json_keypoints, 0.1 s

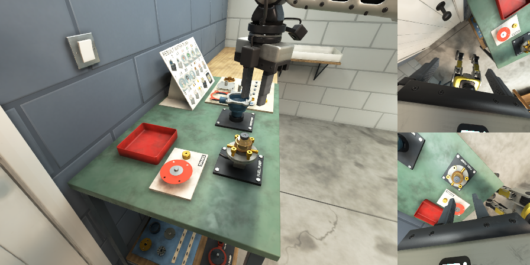R 436 -329 268, 0 1 -100, -99 -16 0, 40. L 380 136 458, 0 0 -100, 0 -100 0, 110. Base. Head -25 36. Camera 119 -37 460, 73 -34 -59, -42 -91 0
{"right": {"points": [436.2, -329.8, 388.3, 465.9, -324.5, 268.4, 406.7, -333.8, 268.3]}, "left": {"points": [379.8, 135.6, 577.6, 380.1, 70.6, 457.6, 380.0, 200.6, 457.5]}, "base": [0.0, 0.0, 0.000], "head": [-0.437, 0.628]}

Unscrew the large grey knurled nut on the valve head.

{"right": {"points": [445.8, -344.2, 361.3, 475.4, -349.7, 241.4, 416.7, -337.6, 241.3]}, "left": {"points": [380.2, 135.8, 577.4, 380.4, 70.7, 457.5, 380.3, 200.7, 457.4]}, "base": [-0.1, 0.0, 0.000]}
